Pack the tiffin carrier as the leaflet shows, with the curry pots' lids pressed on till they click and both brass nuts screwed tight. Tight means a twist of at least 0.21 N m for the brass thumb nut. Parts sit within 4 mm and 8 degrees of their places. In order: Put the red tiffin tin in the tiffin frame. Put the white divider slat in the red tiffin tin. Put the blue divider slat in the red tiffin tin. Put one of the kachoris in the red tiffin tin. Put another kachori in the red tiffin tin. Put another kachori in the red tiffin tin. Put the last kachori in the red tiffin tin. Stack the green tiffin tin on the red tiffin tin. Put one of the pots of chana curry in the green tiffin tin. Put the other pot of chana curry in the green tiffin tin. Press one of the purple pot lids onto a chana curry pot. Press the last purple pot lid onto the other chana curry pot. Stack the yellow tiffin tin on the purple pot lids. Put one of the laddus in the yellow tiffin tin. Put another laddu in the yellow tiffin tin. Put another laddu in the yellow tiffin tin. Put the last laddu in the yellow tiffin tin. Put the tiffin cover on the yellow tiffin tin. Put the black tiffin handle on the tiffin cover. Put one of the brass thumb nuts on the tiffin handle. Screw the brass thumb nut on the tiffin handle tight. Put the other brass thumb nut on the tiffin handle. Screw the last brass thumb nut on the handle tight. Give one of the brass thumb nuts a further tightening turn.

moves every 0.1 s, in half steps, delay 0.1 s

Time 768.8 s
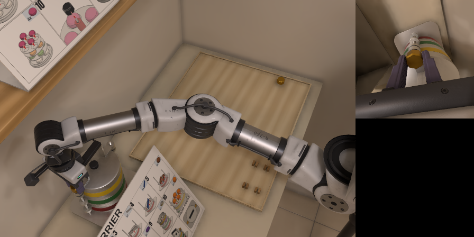C551 R418730377500600501432499573028e506680399

R500500500500612500500
R500500500500612500500
R500500500500612500500
R500500500500612500500
R498500500500612500500
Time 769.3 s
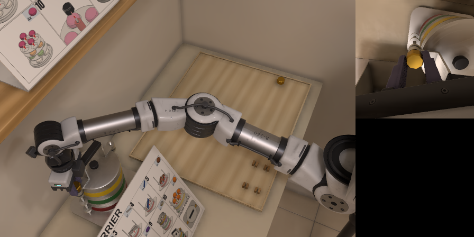C551 R418730377500600501529499596028e506679398

R498500500500612500500
R500500500500612500500
R500500500500612500500
R500500500500612502500
R500500500500612502500
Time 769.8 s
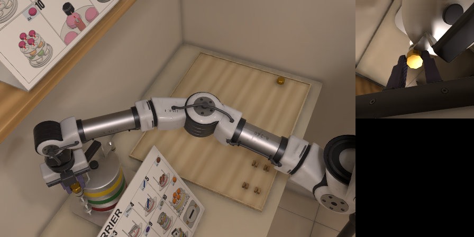C551 R418730377500600501597499522028e506677398

R500500500500608500500
R500500500500594500500
R500500500500574500500
R500500500500542500500
hold
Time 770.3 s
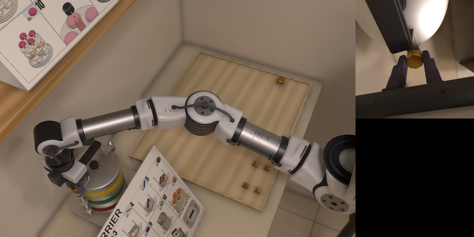C551 R418730377500600501582500442028e506676397

R500500500500502500500
hold
R500500500500500500514
R500500500500500500508
hold
hold
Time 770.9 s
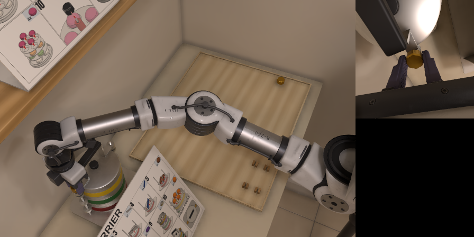C551 R418730377500600501580500440035e506676397

hold
hold
R500500500500496500500
R500500500500470500500
R500500500500442500500
R500500500500416500500
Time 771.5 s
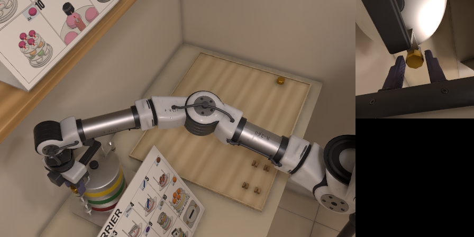C551 R418730377500600501591500459036e506676397

R500500500500398500500
R500500500500390500500
R500500500500388500500
R500500502500388500500
R500500500500388500500
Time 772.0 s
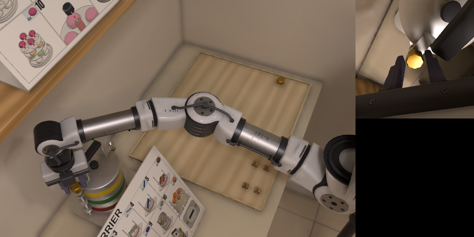C551 R418730377500600501583499555036e506678398

R500500500500388500500
R500502500500388500500
R500500500500388500500
R500500500500388500500
R500500500500388500500
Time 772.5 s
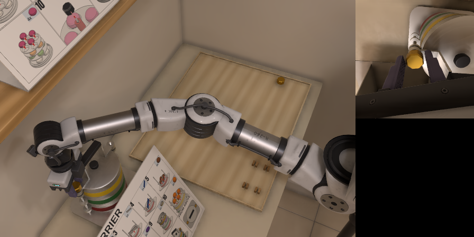C551 R418730377500600501493499600036e506680398

R500500500500388500500
R500500500500388500500
R500500500500390500500
R500500502500390500500
R500500502500388500500
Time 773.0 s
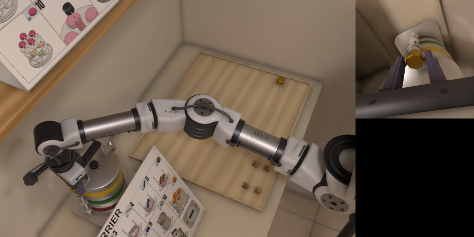C551 R418730377500600501411499545036e506681399

R500500500500388500500
R500500498500388500500
R500500500500388500500
R500500502500392500500
R500500500500406500500
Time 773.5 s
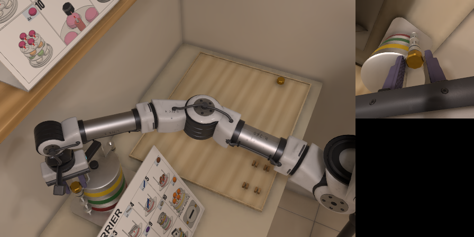C551 R418730377500600501416500445036e506682399

R500500500500426500500
R500500500500458500500
hold
R500500500500498500500
hold
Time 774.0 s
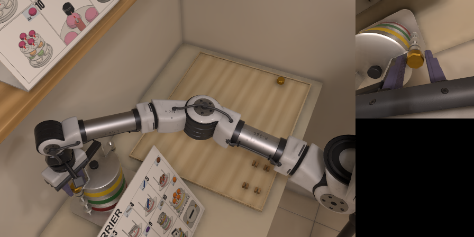C551 R418730377500600501441500420036e506682399

hold
R500500500500500500464
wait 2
R500500500
R500500500500506498500
R500500500500530498500
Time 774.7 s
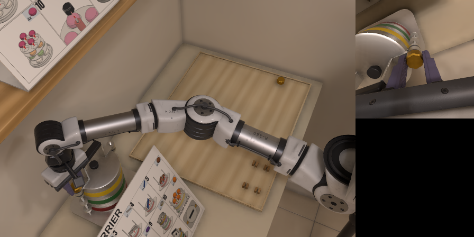C551 R418730377500600501440500420028e506682399

R500500500500558500500
R500500500502584500500
R500500500500602500500
R500500500500610500500
R500500500500612500500
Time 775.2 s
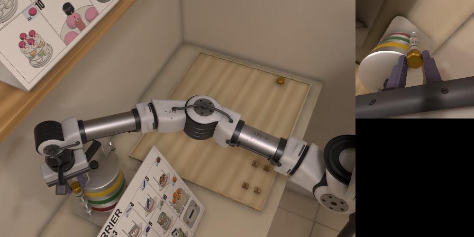C551 R418730377500600501403500477028e506681399

R500500500500612500500
R500500500500612500500
R500500500500612500500
R500500500500612500500
R500500500500612500500
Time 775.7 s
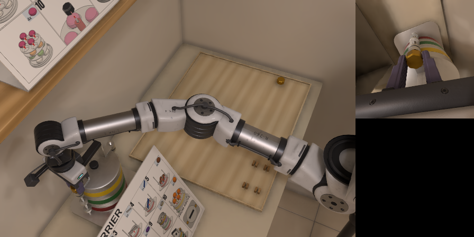C551 R418730377500600501432499573028e506680399

R500500500500612500500
R500500500500612500500
R500500500500612500500
R500500500500612500500
R500500500500612500500
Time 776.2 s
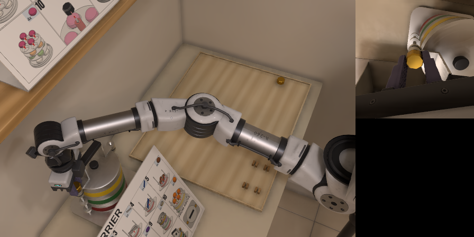C551 R418730377500600501529499596028e506679398

R500500500500612500500
R500500500500612500500
R500500500500612500500
R500500500500612502500
R500500500500612502500
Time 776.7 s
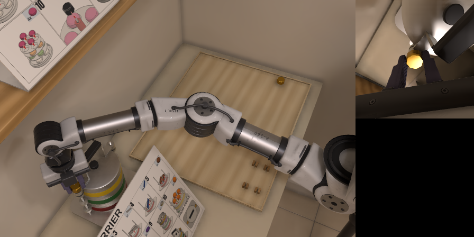C551 R418730377500600501597499523028e506677398

R500500500500608500500
R500500500500594500500
R500500500500574500500
R500500500500542500500
R500500500500516500500
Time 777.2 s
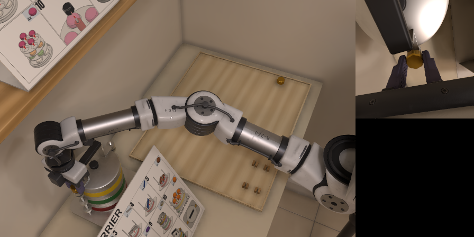C551 R418730377500600501582500443028e506676397

hold
hold
R500500500500498500514
R500500500500498500508
hold
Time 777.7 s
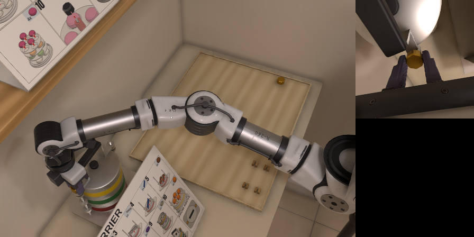C551 R418730377500600501580500440032e506676397

hold
hold
hold
R500500500500496500500
R500500500500472500500
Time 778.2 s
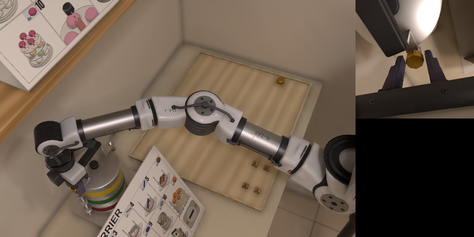C551 R418730377500600501581500441036e506676397

R500500500500442500500
R500500500500416500500
R500500502500398500500
R500500500500390500500
R500500500500388500500
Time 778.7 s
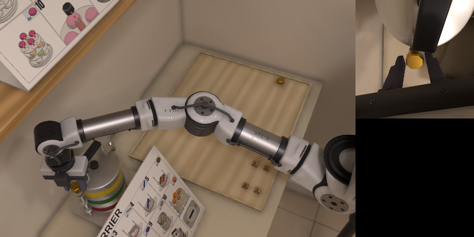C551 R418730377500600501599500516036e506678398

R500500500500388500500
R500500500500388500500
R500500500500388500500
R500500500500388500500
R500500500500388500500
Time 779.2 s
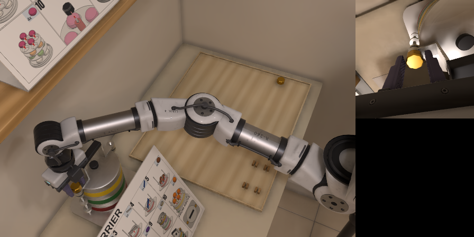C551 R418730377500600501535499594036e506679398

R500500500500388500500
R500500500500388500500
R500500500500388500500
R500500500500388500500
R500500500500388500500
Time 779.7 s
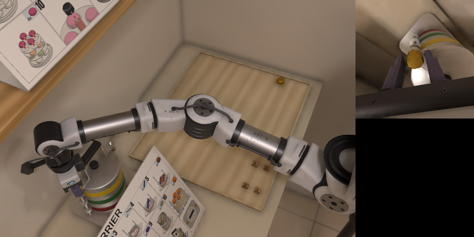C551 R418730377500600501436499577036e506680398

R500500500500390500500
R500502500500390500500
R500502500500388500500
R500500500500388500500
R500498502500388500500
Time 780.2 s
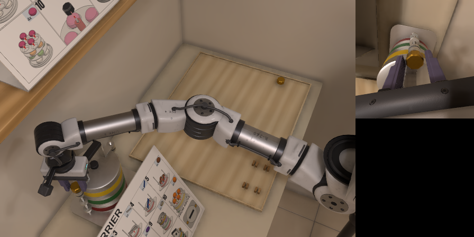C551 R418730377500600501401500483036e506682399

R500500502500392500500
R500500500500406500500
R500500500500426498500
R500500500500458498500
R500500498500486500500
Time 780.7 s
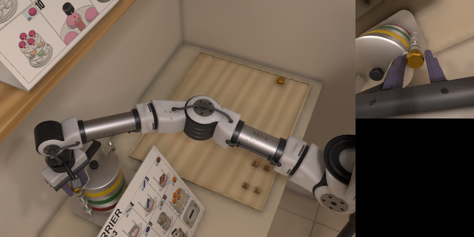C551 R418730377500600501440501420036e505682399

hold
hold
R500500500500500500464
hold
hold
hold
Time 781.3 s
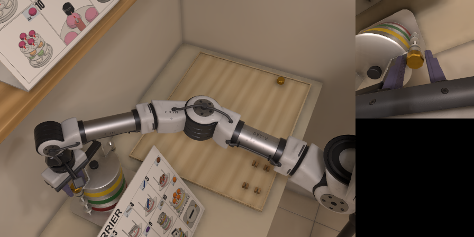C551 R418730377500600501440501420029e506682399

hold
hold
R500500500500504500500
R500500500500530500500
R500500500500558500500
R500500500500584500500
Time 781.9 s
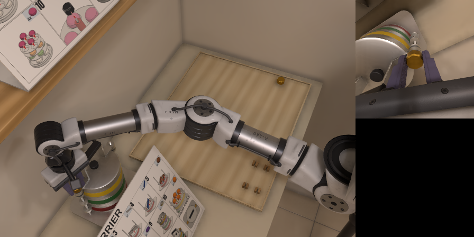C551 R418730377500600501424501435028e506682399

R500500502500602500500
R500500502500610500500
R500500502500612500500
R500500500500612500500
R500500500500612500500
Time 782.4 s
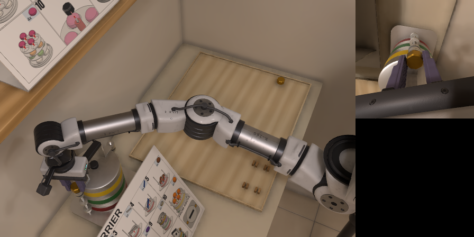C551 R418730377500600501404500529028e506681399

R500500500500612500500
R500500500500612500500
R500500502500612500500
R500500500500612500500
R500500500500612500500
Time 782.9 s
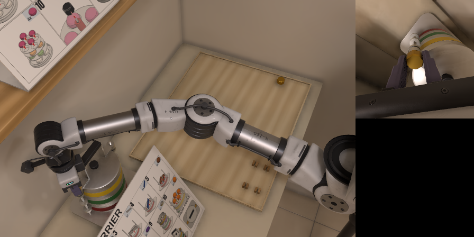C551 R418730377500600501477499597028e506680398

R500500500500612500500
R500500500500612500500
R500500500500612500500
R500500500500612500500
R500500500500612500500
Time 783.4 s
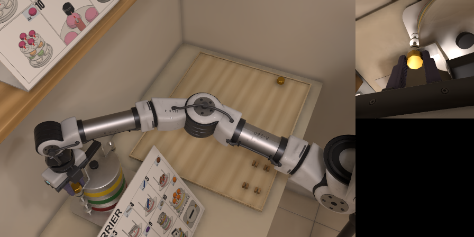C551 R418730377500600501573499568028e506679398

R500500500500612500500
R500500500500612500500
R500500500500612500500
R500500500500608500500
R500500500500594500500
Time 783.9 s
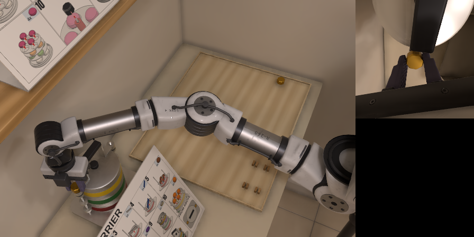C551 R418730377500600501596500472028e506677398

R500500500500574500500
R500500500500542500500
R498500500500516500500
hold
hold
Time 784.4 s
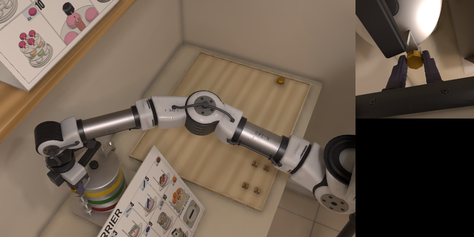C551 R418730377500600501580500440028e506676398

R500500500500498500514
R500500500500498500512
hold
hold
R500496500
R500480500
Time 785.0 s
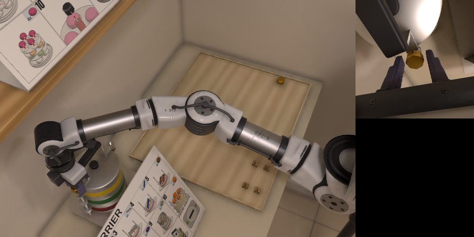C551 R418730377500600501580500440040e506676398

R500458500
R506426502500498500500
R515402511500492500500
R542402533500480500500
R568422555500466500500e559458573
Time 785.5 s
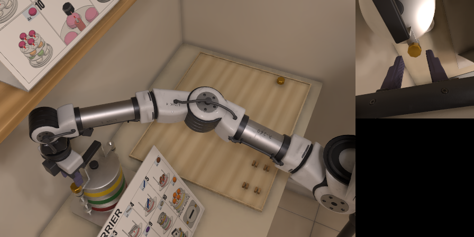C551 R421713379500600501583501444040e510667398

R589460575500456500500
R598498582500450500500
R604520584500448498500
R604528584500448498500
R604530584498448498500
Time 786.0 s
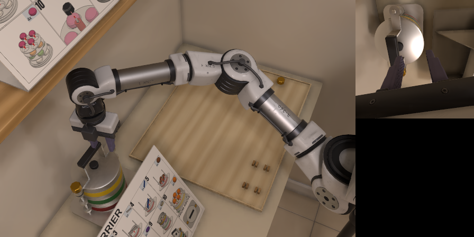C551 R445708399500600501599501484040e535663425

R604532584498448498500
R604532582500448498500
R604532582500448498500
R602532582498448498500e609538548
R602532584498450500500
